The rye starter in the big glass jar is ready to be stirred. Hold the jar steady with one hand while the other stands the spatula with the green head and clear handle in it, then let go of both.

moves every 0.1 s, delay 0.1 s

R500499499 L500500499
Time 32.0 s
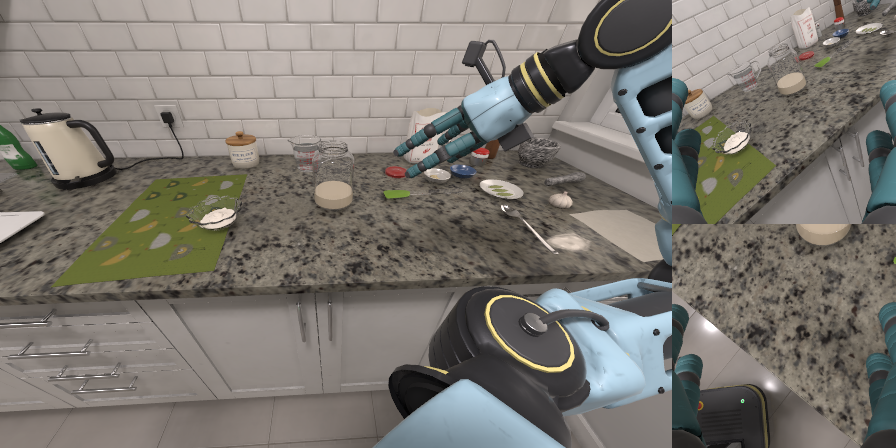C537 R538537348449573545574510567111t519434631i519566631m481566631r481434631e602554288 L426524272552507585579535449112t519566631i519434631m481434631r481566631e395587189

Rt500498499i500503499m500503499r500497499
Rt500490495i500511495m500511495r500489495
Rt500480489i500520489m500520489r500480489
Rt500476484i500525484m500525484r500475484 L501499498
Rt500481486i500520485m500520485r500480485
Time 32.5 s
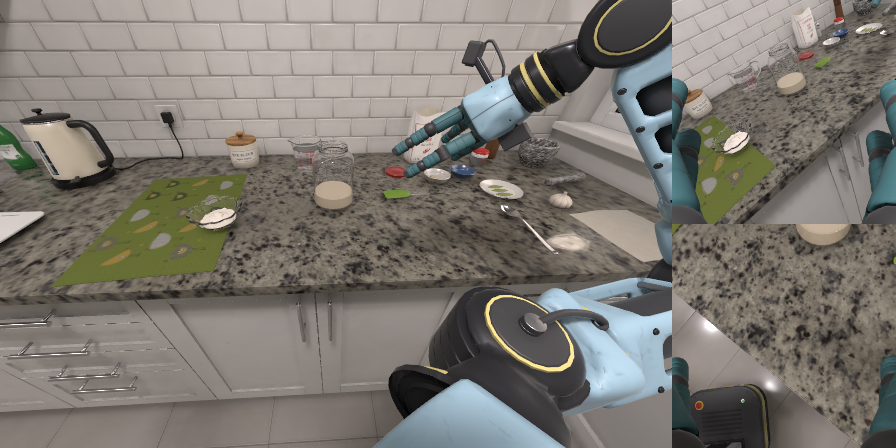C537 R538536348450574545574510567111t519416622i519582623m481582623r481418623e602553288 L425524273552507585579535449112t519566631i519434631m481434631r481566631e395587189

R501500498
hold
hold
R500500500t500499500i500499500m500499500r500501500
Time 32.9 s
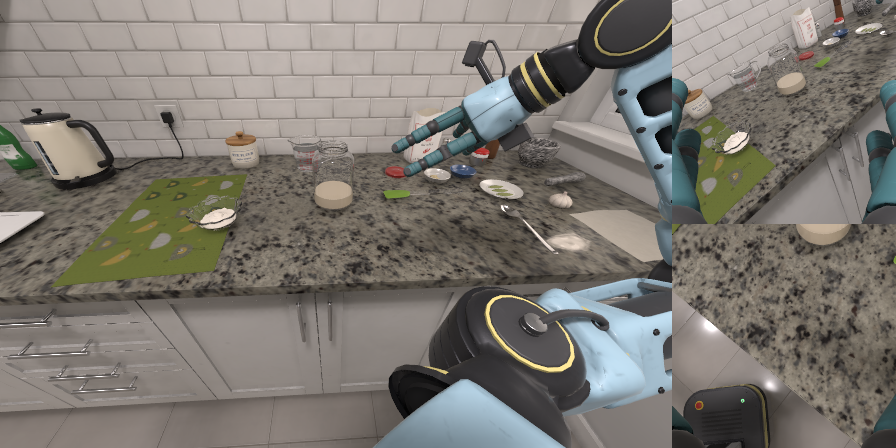C537 R538537347449573545574510567111t519407614i519594613m481594613r481406613e602554288 L426524272552507585579535449112t519566631i519434631m481434631r481566631e395587189

R497504505502500501500t500506504i500488508m500488508r500512508
R494510513504500503500t500510507 L500500499
R489520525507499505500t500502501i500497502m500497502r500503502
R485528535510499508500t500512507i500482510m500482510r500518510
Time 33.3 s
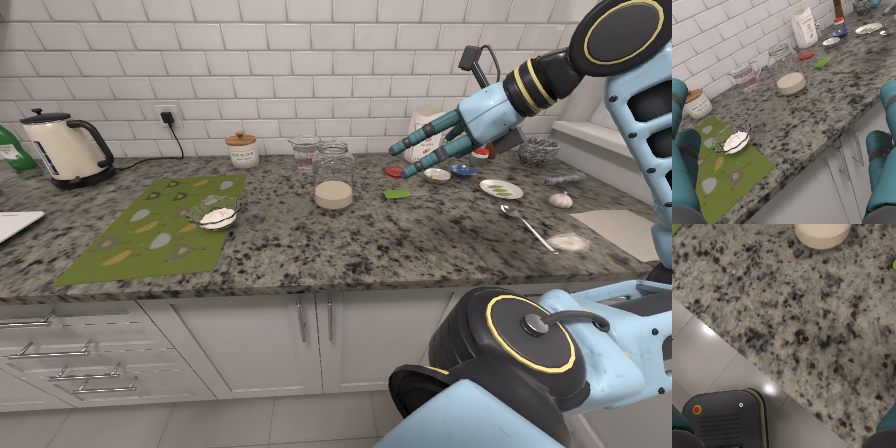C537 R536539351448571547573509567111t519414619i519585620m481585620r481415620e603555288 L426524272552507585579535449112t519566631i519434631m481434631r481566631e395587189

R482535544513499509500t500502501i500496502m500496502r500504502
R480538549514499510500t500514508i500478510m500478510r500522510
R479540551515499510500t500499499i500504497m500504497r500496497
R478541551516500510500
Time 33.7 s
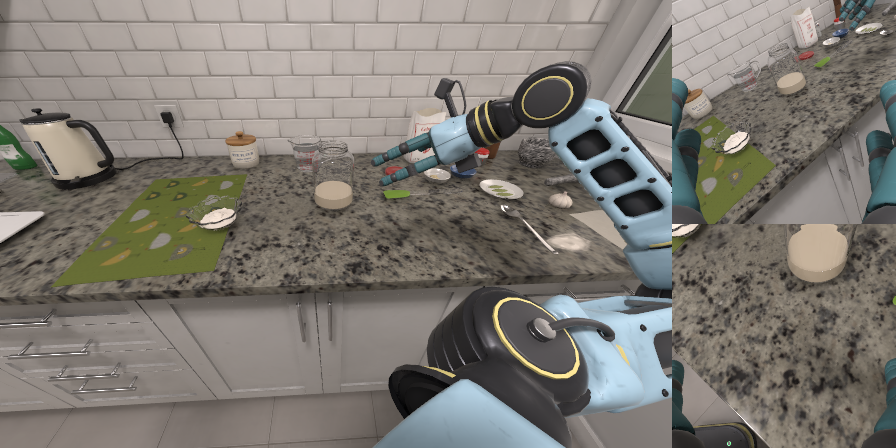C537 R530550366441559554572508569111t519423624i519572627m481572627r481428627e602561287 L426524272552507585579535449112t519566631i519434631m481434631r481566631e395587189

R478542551516500511500
R478542551516500511500e496514511
R478542551516500511500e495514516
R478542551516501510500
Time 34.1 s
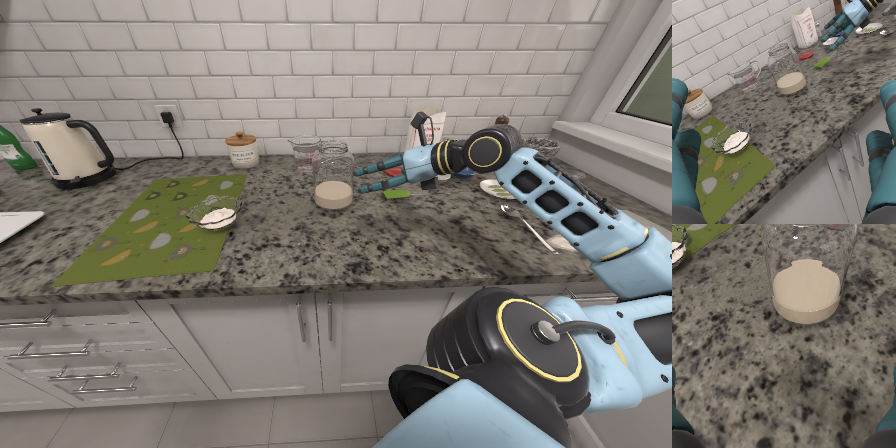C537 R523562382434543562570505571111t519418621i519581622m481581622r481419622e602565290 L426524272552507585579535449112t519566631i519434631m481434631r481566631e395587189

R479540550515501510500
R480538547515501509500
R484532539512501507500
R488525530510501506500
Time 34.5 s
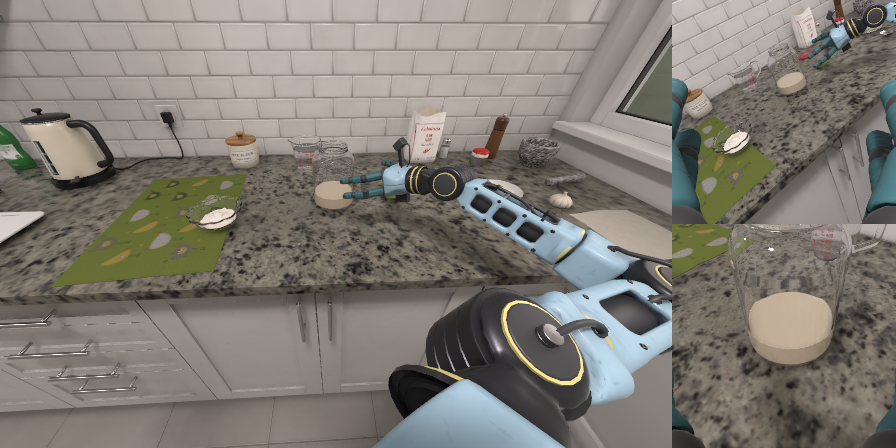C537 R516574397431527567570502571111t519418621i519581621m481581621r481418621e599567298 L426524272552507585579535449112t519566631i519434631m481434631r481566631e395587189

R493515518
hold
hold
hold
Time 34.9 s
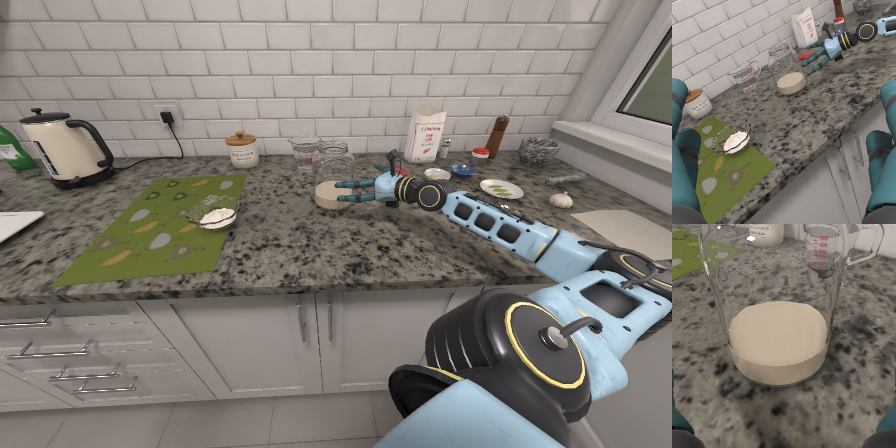C537 R514577402430521569570500571111t519418621i519581621m481581621r481418621e597568302 L426524272552507585579535449112t519566631i519434631m481434631r481566631e395587189

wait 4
R500498498
hold
hold
hold
R494501503
